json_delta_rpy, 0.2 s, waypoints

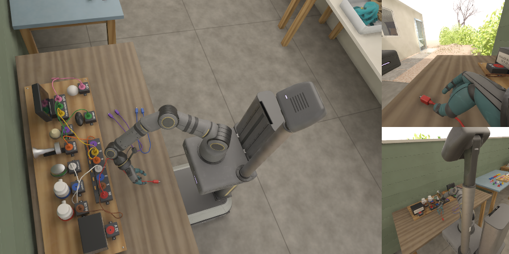R 412 30 49, -72 14 -68, 19 98 0, 16, tips 13 20 104, 12 60 106, 6 37 62. Base. Camera 609 500 1556, -30 -40 -87, -93 32 17

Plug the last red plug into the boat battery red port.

{"arm": {"position": {"x": -16.3, "y": 6.5, "z": -11.4}, "rotation": {"roll": -0.5, "pitch": 0.6, "yaw": -2.5}, "thumb": {"thumb_x": -0.1, "thumb_y": 0.1, "thumb_z": 0.0}, "index": {"index_x": -0.1, "index_y": -0.4, "index_z": -0.1}, "middle": {"middle_x": 0.0, "middle_y": -0.3, "middle_z": 0.4}}, "base": {"forward": 0.1, "left": 0.1, "turn_left": 0.0}}
